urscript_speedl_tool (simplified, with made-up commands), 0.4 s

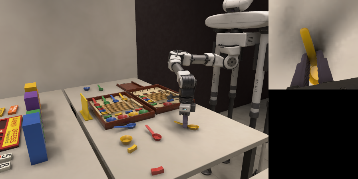R 237 472 894, 1 100 1, 35 -1 94, 14. Base. Camera 492, -1 30 95, 100 4 0

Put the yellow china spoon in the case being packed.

speedl(in_tool([0.046, 0.088, -0.133, 0.00, 0.00, 0.17]), a=5)
rq_move(235)
set_base([0.000, 0.000, 0.000])
